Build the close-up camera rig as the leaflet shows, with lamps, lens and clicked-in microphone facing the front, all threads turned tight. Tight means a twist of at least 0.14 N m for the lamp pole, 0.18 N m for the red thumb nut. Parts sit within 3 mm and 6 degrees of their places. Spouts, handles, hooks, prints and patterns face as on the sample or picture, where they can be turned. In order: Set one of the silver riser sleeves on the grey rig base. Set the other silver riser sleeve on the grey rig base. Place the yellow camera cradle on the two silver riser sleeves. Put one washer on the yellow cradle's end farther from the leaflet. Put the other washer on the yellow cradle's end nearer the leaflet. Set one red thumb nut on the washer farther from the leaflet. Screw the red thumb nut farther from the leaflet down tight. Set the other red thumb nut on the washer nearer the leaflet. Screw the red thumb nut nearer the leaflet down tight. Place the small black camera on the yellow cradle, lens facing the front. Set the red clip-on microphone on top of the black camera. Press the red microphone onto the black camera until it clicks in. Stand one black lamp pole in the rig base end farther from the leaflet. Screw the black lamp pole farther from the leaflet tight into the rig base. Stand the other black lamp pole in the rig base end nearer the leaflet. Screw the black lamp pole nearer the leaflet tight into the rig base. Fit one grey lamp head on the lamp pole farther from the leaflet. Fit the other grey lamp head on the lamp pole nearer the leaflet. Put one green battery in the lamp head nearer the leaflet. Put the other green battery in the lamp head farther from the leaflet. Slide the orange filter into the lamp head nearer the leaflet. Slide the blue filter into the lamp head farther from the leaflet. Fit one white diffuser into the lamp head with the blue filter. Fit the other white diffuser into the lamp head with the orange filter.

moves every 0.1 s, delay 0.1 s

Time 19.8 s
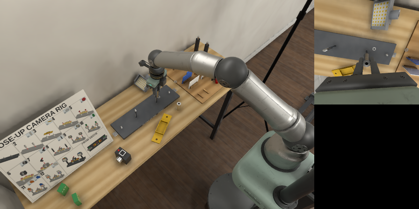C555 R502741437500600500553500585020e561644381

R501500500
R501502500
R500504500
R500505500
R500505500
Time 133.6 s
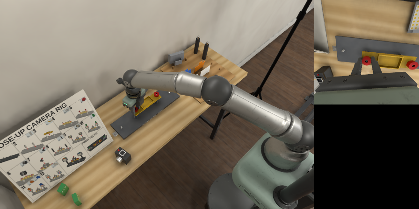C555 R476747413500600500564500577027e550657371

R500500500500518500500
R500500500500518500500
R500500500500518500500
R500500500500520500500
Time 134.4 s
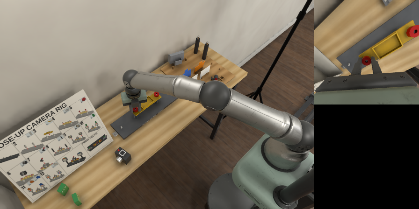C555 R476747412500600500600500506027e549659367

R500500501500519499500
R500500501500518500500
R500500501500518500500
R500500501501521500500
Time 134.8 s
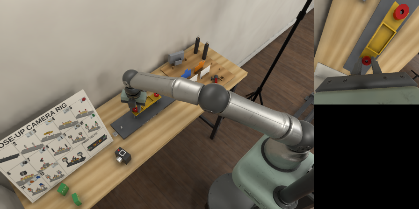C555 R476747412500600500597500476027e548660366

R500500501501534500500
R500500501500545500500
R500500501500538500500
R500500501500525500500
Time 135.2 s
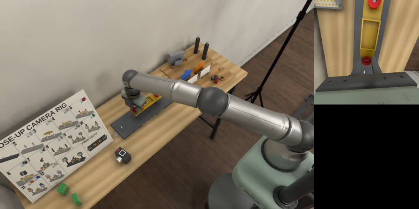C555 R476747413500600500571500430027e547661364

R500500499500488500500
R499500499
hold
hold
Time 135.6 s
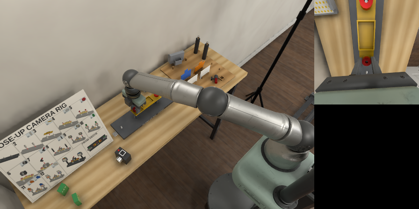C555 R476747413500600500574500433026e547661364

hold
R499500499500508500500
R499500499500514500500
R499500499500510500500
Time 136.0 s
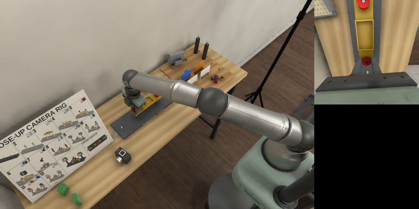C555 R476747413500600500567500425026e547661364

R500500500
hold
hold
R500500500500518500500
R500500500500535500500
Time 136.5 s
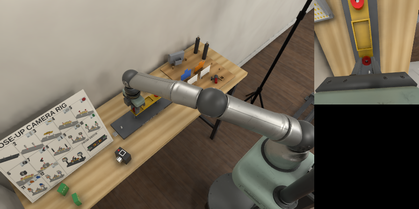C555 R476747413500600500562500421025e547662363

R500500500500540500500
R501500500500539500500
R500500500500490500500
hold
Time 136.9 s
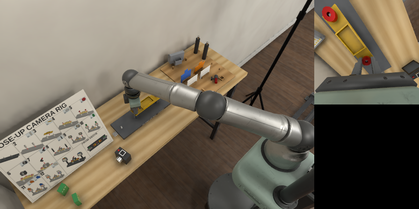C555 R476747413500600500518500402025e546663362

hold
hold
hold
R500500500500507500500
